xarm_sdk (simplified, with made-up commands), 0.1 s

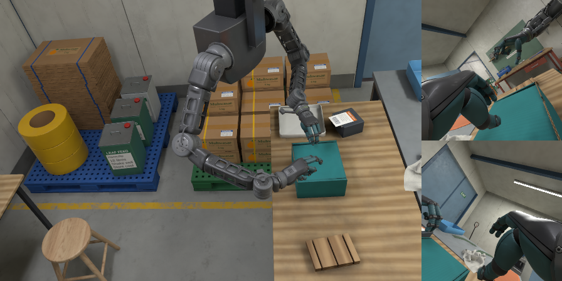R 515 -284 1097, 37 67 -64, 36 53 77, 76, tips 15 1 124, 24 92 125, 6 92 125, -10 41 67. L 423 -77 1024, 50 -37 -79, -63 47 -62, 29, tips 14 -23 125, 24 -67 125, 7 -67 125, -10 -40 66. Base. Camera 903 -1165 2227, -51 50 -69, 79 60 -15
right.set_servo_cartesian([515.4, -283.7, 1097.1, 129.6, -2.6, 148.9])
right.set_gripper_position(670)
right.move_thumb(15.0, 1.2, 124.3)
right.move_index(24.2, 91.7, 125.3)
right.move_middle(5.9, 92.1, 124.9)
right.move_ring(-9.6, 40.7, 66.6)
left.set_servo_cartesian([422.6, -77.1, 1024.1, -141.8, 0.1, -127.1])
left.set_gripper_position(259)
left.move_thumb(13.7, -22.8, 124.9)
left.move_index(23.9, -66.9, 125.2)
left.move_middle(6.7, -67.2, 125.5)
left.move_ring(-9.9, -40.2, 66.0)
base.move(0.0, 0.0, 0.0)

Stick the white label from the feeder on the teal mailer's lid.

right.set_servo_cartesian([512.0, -283.4, 1095.2, 129.7, -2.6, 148.8])
right.set_gripper_position(667)
right.move_thumb(14.5, 2.1, 124.0)
right.move_index(24.1, 91.8, 125.3)
right.move_middle(5.9, 92.2, 124.9)
right.move_ring(-9.6, 40.7, 66.5)
left.set_servo_cartesian([414.9, -55.1, 1033.6, -140.7, 0.9, -118.4])
left.set_gripper_position(235)
left.move_thumb(14.5, -25.8, 124.0)
left.move_index(23.2, -67.0, 125.2)
left.move_middle(6.7, -67.3, 125.5)
left.move_ring(-9.9, -40.2, 66.1)
base.move(-0.2, -0.2, 0.0)
